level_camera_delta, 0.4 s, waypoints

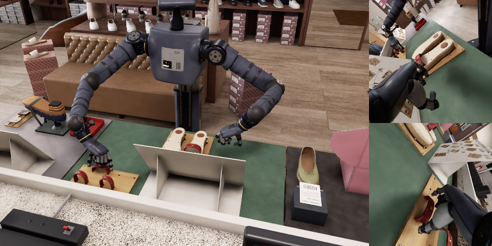R -391 944 1095, -7 97 -25, 96 0 -27, 64, tips 15 -7 124, 15 100 125, 6 44 74, -10 41 66, -21 39 59. L 190 889 1169, 0 100 0, 96 0 -27, 27, tips 17 -18 106, 16 -77 107, 6 -43 74, -10 -40 66, -21 -39 59. Camera 988, -1 55 84, 100 1 0

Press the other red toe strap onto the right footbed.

R499515501500501500487t500510500i500490500m500500500r500500500l500500499 L500500500500500500501t500500500i500500500m500500500r500500500l500500500
